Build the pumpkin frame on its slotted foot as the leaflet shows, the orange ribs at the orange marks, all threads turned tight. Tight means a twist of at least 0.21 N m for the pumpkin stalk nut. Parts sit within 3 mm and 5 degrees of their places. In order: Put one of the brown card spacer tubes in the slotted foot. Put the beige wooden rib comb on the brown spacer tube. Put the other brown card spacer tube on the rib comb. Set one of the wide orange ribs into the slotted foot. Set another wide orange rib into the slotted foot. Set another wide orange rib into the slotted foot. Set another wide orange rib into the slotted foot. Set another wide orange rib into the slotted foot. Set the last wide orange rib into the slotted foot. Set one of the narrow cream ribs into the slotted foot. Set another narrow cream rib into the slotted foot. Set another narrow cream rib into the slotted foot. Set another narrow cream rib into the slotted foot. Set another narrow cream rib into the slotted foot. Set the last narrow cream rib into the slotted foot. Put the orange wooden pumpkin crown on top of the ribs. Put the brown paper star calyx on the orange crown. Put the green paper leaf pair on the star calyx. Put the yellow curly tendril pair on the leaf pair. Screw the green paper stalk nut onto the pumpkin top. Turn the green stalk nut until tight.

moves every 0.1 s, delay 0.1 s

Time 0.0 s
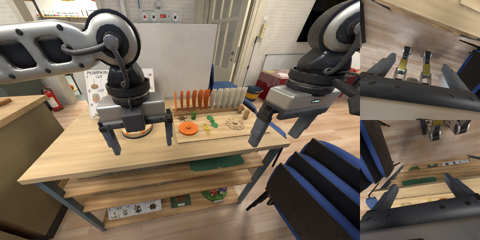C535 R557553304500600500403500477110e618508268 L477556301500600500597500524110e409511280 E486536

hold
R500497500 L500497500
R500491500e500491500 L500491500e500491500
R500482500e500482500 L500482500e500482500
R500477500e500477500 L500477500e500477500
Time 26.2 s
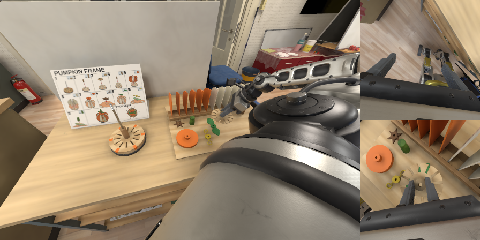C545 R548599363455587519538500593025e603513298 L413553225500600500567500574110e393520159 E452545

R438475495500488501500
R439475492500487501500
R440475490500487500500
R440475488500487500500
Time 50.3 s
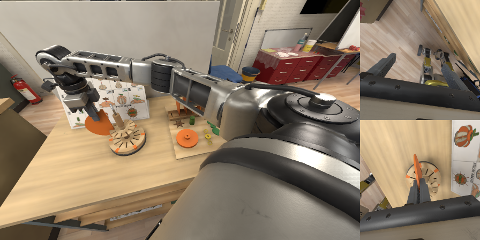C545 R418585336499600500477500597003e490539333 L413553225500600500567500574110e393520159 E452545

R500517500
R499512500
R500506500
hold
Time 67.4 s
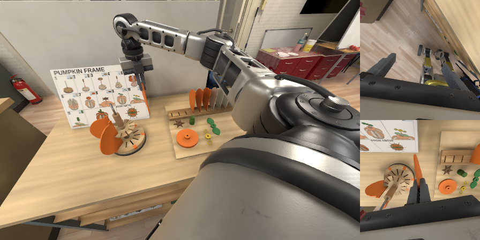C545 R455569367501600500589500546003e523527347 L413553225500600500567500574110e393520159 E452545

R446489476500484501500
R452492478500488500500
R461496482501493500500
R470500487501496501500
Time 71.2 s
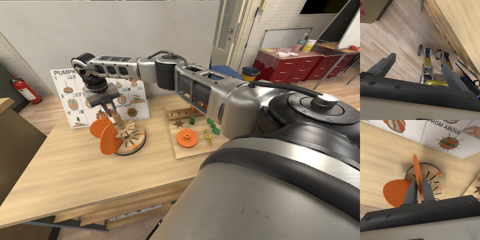C545 R423592353500600500573500568014e493537335 L413553225500600500567500574110e393520159 E452545

R501473500
R505471502
R517476507
R531484513500502500500
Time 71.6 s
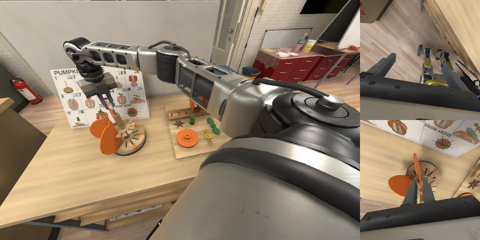C545 R424581353500600500573500569014e494532336 L413553225500600500567500574110e393520159 E452545

R545490520500505500500
R555493524499507500510
R559497525499509499500
R560499525500512499500
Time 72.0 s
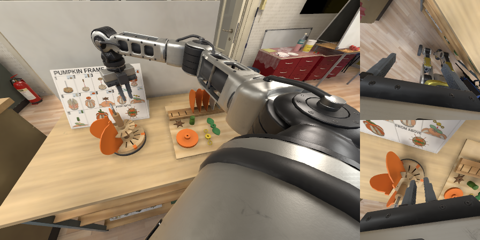C545 R445577362499600500578501562024e512530345 L413553225500600500567500574110e393520159 E452545

R560500525500513500500
R560500525499513500500
R560501525499513499500
R560500525500513499500
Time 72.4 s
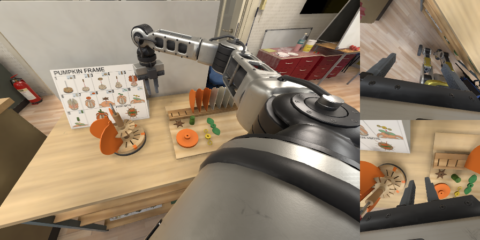C545 R471576373500600500589501546024e536531348 L413553225500600500567500574110e393520159 E452545

R560500526500513500500
R559501526500513500500
R556503524500511500500
R552503522500508499500
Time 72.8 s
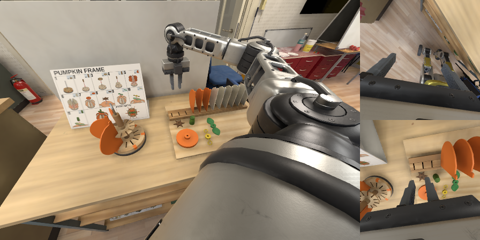C545 R497577384499600500596501528024e555531345 L413553225500600500567500574110e393520159 E452545

R545504519500504499500
R535506515500502500500
R522509509
R511509504
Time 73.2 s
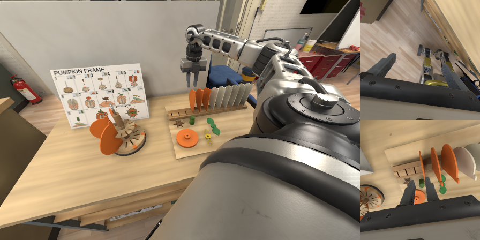C545 R515579392499600499598501522024e566531341 L413553225500600500567500574110e393520159 E452545

R504506502
hold
hold
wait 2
R499507500
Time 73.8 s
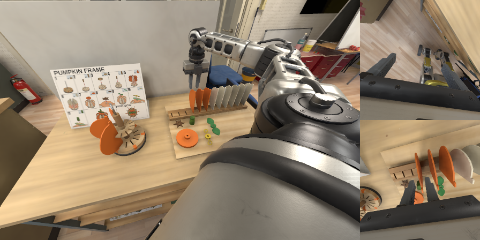C545 R517581393500600500598500522024e567532341 L413553225500600500567500574110e393520159 E452545

R499515500500500499500
R499521500
R499523500
R500519499
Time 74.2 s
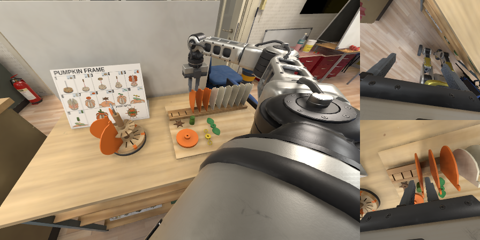C545 R517587393501600500598500522024e567533341 L413553225500600500567500574110e393520159 E452545

R501514500
R500507500
hold
hold
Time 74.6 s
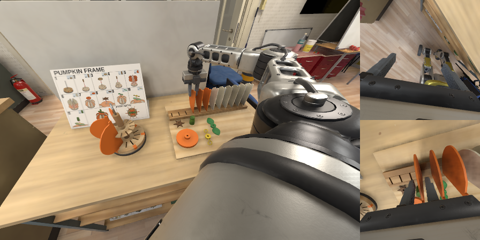C545 R517593392501600500598499522024e567534341 L413553225500600500567500574110e393520159 E452545

R500500500500500500476
hold
hold
hold
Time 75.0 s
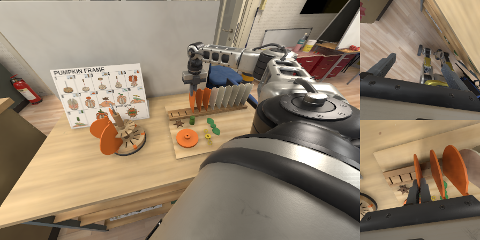C545 R517593392501600500598499522003e567534341 L413553225500600500567500574110e393520159 E452545

hold
hold
R500491500
R499482500
R494476497e500492501
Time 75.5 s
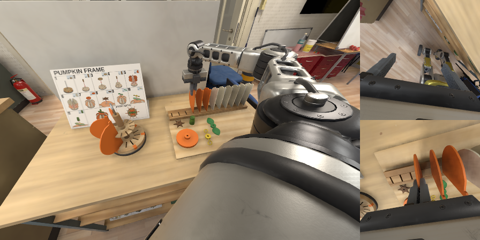C545 R517591392501600500598499522003e567534341 L413553225500600500567500574110e393520159 E452545

R485476493
R471477487
R458478481500500500500
R450480477
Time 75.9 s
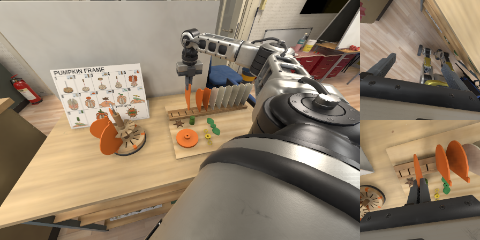C545 R507581388500600500598500522003e564531342 L413553225500600500567500574110e393520159 E452545

R447482475500502500500
R445484474500507500500
R444485474500512500500
R444485474499516501500
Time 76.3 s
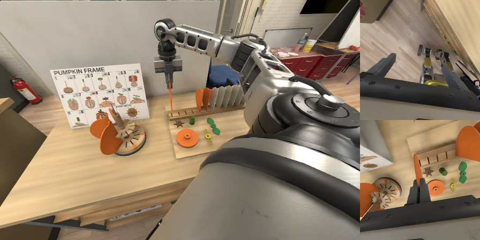C545 R484573377501600500599499515003e550530347 L413553225500600500567500574110e393520159 E452545

R445485474499519501500e456492503
R445486474500520500500e452490500
R446488474500519500500e451491497
R450490477500516500500
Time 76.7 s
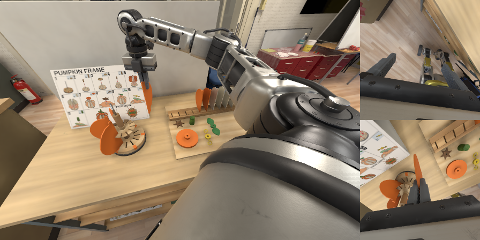C545 R460567366501600499599499487003e530527348 L413553225500600500567500574110e393520159 E452545

R456493480500512501500
R465497484500507501500
R474500488500503501500
R485506493
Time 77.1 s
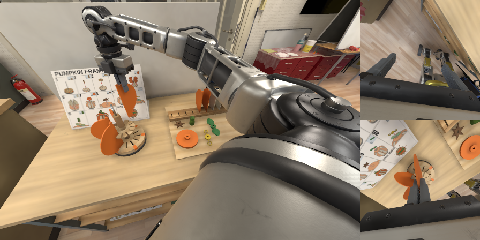C545 R441565357500600499596500471003e510526344 L413554225500600500567500574110e394520159 E452545

R494509497
R499507500500500500500
hold
hold
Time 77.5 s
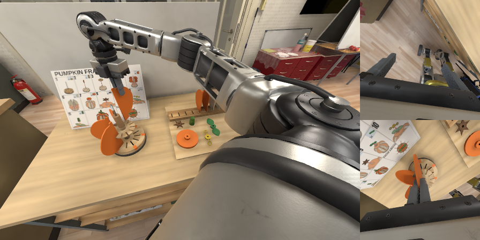C545 R439568356500600499596500471003e509527344 L413554225500600500567500574110e393520159 E452545

hold
R501504500
R501508500
R500510501
R500510501
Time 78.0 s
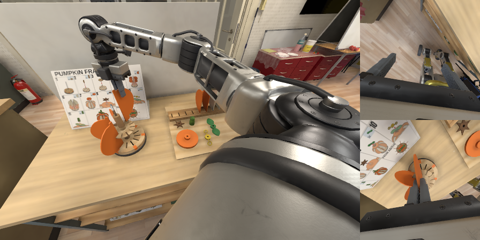C545 R440570357500600499596500471003e509528344 L413554225500600500567500574110e393520159 E452545

R500513500
R500517500
R500520500
R500522500
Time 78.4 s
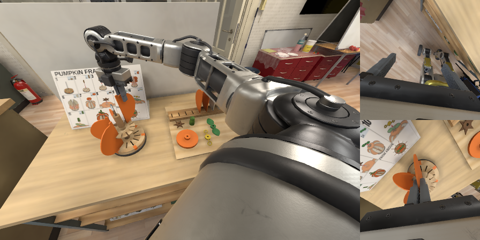C545 R440577357500600499596500471003e510531344 L413554225500600500567500574110e393520159 E452545

R500523499
R500523500
R500523500
R500522500
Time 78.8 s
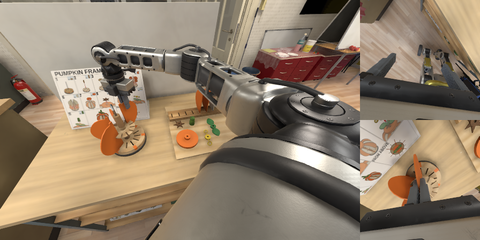C545 R440587357500600499596500471003e510535344 L413554225500600500567500574110e393520159 E452545

R500518500
R500512500
R500506500
hold
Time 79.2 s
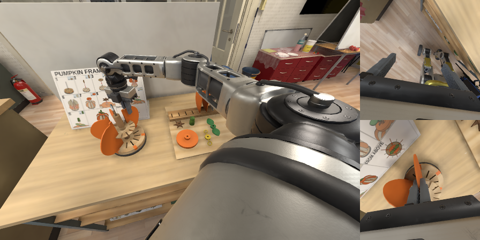C545 R440594357500600499596500471003e511539344 L413554225500600500567500574110e394520159 E452545

hold
hold
R500501500500501500511
hold
hold
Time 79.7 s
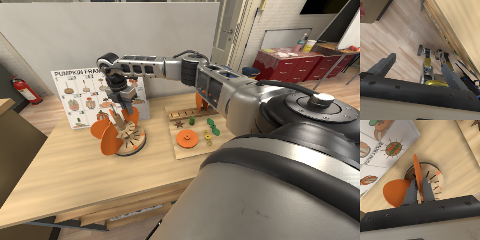C545 R440594357500600499596500471014e511539344 L413554225500600500567500574110e393520159 E452545

hold
hold
hold
hold
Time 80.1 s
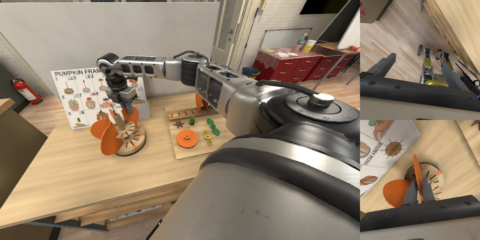C545 R440594357500600499596500471014e511539344 L413554225500600500567500574110e393520159 E452545

R500498500
R500491500
R500482500
R501474501
R504471502500499500500
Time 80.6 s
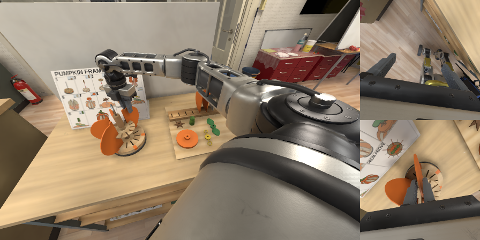C545 R440590357500600499596500471014e511537344 L413554225500600500567500574110e394520159 E452545

R515476506500496500500
R527484511500492500500
R537490516500479500500
R542494519500466499500
